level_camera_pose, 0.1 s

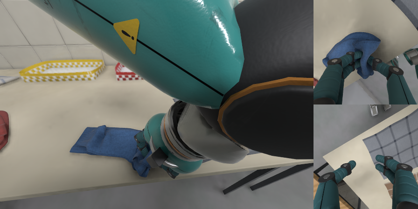R 354 123 175, 1 100 0, -94 1 33, 45, tips 0 -32 146, 12 30 147, -12 30 147. L -8 240 111, -27 93 26, 66 38 -65, 7, tips 0 10 143, 12 -14 145, -12 -13 145. Base. Head 0 40. Camera 1050, 0 64 77, 100 0 0
R589531294501600500406501533045t500500500i500500500m500500500 L498560278473593526566538435007t500500500i500500500m500500500 B500500500 E500500

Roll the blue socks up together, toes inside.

R588531294501600500406501533045 L497558278484598515571522433000t500491496i500509497m500508497
